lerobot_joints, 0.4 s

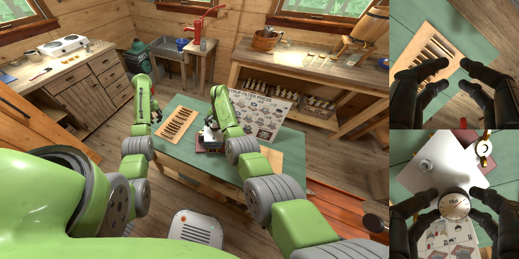R joints -22 53 4 40 139 120 97, 642 28 168, 0 0 -100, 44 90 0, 42, tips 18 -29 147, 18 29 147, -18 29 147, -18 -29 147. L joints 21 16 55 41 57 -144 -27, 564 382 220, 0 0 -100, -46 89 0, 14, tips 18 15 146, 18 -15 146, -18 -15 147, -18 15 147. Torso joints 796. Base. Camera 107 20 834, 58 14 -80, 24 -97 0
{"right_j1.pos": -21.9, "right_j2.pos": 52.9, "right_j3.pos": 4.2, "right_j4.pos": 40.1, "right_j5.pos": 139.1, "right_j6.pos": 119.9, "right_j7.pos": 97.1, "right_grip.pos": 33, "right_thumb_x.pos": 18.5, "right_thumb_y.pos": -29.2, "right_thumb_z.pos": 146.6, "right_index_x.pos": 18.4, "right_index_y.pos": 29.0, "right_index_z.pos": 146.8, "right_middle_x.pos": -18.4, "right_middle_y.pos": 28.7, "right_middle_z.pos": 146.6, "right_ring_x.pos": -18.4, "right_ring_y.pos": -28.8, "right_ring_z.pos": 146.6, "left_j1.pos": 20.9, "left_j2.pos": 15.6, "left_j3.pos": 54.5, "left_j4.pos": 41.1, "left_j5.pos": 57.2, "left_j6.pos": -144.2, "left_j7.pos": -26.5, "left_grip.pos": 11, "left_thumb_x.pos": 18.5, "left_thumb_y.pos": 15.0, "left_thumb_z.pos": 146.3, "left_index_x.pos": 18.4, "left_index_y.pos": -15.3, "left_index_z.pos": 146.5, "left_middle_x.pos": -18.4, "left_middle_y.pos": -15.4, "left_middle_z.pos": 146.7, "left_ring_x.pos": -18.4, "left_ring_y.pos": 14.6, "left_ring_z.pos": 146.7, "t1.pos": 795.8, "forward.pos": 0.0, "left.pos": 0.0, "turn_left.pos": 0.0}

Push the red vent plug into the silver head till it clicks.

{"right_j1.pos": -21.8, "right_j2.pos": 52.4, "right_j3.pos": 6.2, "right_j4.pos": 38.0, "right_j5.pos": 139.6, "right_j6.pos": 119.0, "right_j7.pos": 69.8, "right_grip.pos": 34, "right_thumb_x.pos": 18.6, "right_thumb_y.pos": -29.7, "right_thumb_z.pos": 146.0, "right_index_x.pos": 18.4, "right_index_y.pos": 28.9, "right_index_z.pos": 146.8, "right_middle_x.pos": -18.4, "right_middle_y.pos": 29.3, "right_middle_z.pos": 145.8, "right_ring_x.pos": -18.4, "right_ring_y.pos": -29.1, "right_ring_z.pos": 146.7, "left_j1.pos": 20.9, "left_j2.pos": 15.6, "left_j3.pos": 54.5, "left_j4.pos": 41.1, "left_j5.pos": 57.2, "left_j6.pos": -144.2, "left_j7.pos": -26.5, "left_grip.pos": 11, "left_thumb_x.pos": 18.5, "left_thumb_y.pos": 14.4, "left_thumb_z.pos": 146.3, "left_index_x.pos": 18.4, "left_index_y.pos": -16.0, "left_index_z.pos": 147.0, "left_middle_x.pos": -18.4, "left_middle_y.pos": -15.1, "left_middle_z.pos": 146.6, "left_ring_x.pos": -18.4, "left_ring_y.pos": 14.5, "left_ring_z.pos": 146.0, "t1.pos": 795.8, "forward.pos": -0.1, "left.pos": 0.0, "turn_left.pos": 0.0}
